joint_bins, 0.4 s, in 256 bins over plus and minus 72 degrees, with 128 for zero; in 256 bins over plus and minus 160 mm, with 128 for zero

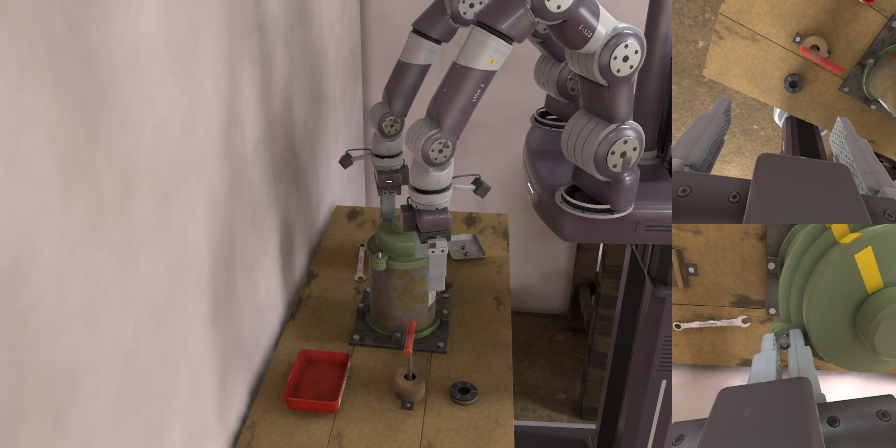R joints -21 33 30 89 -1 28 -167, 435 -45 971, 0 -1 -100, -16 99 -1, 12. L joints 25 7 29 112 0 32 -13, 346 320 1073, -1 0 -100, 21 -98 0, 94. Torso joints 820. Base. Camera 355 1351 1728, 12 -87 -48, -99 -11 -5

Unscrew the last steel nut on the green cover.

128 127 128 129 129 127 132 0 128 128 128 128 128 128 128 255 128 128 128 128
